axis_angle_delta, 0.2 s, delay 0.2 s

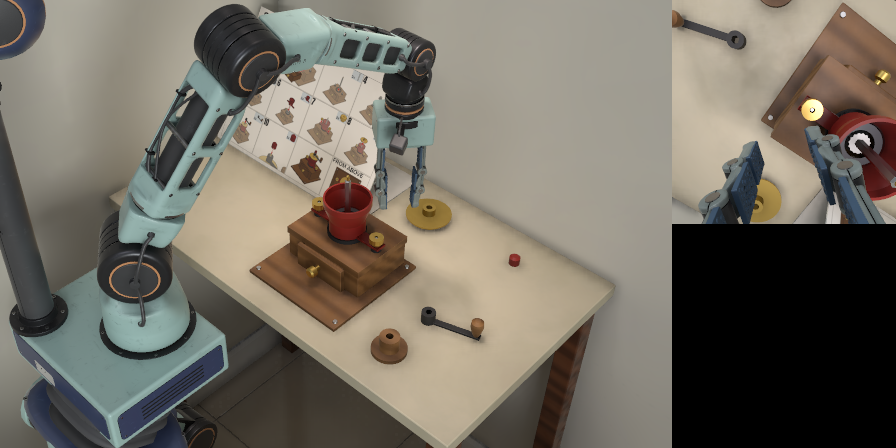R 499 -105 192, 0 0 -100, -77 64 0, 43. Base. Camera -498 -915 1240, 54 52 -66, 70 -72 0

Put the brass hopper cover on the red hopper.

position: 8.9 0.8 -4.7; rotation: -0.02 0.00 -1.00 8.3; gripper: 4.2
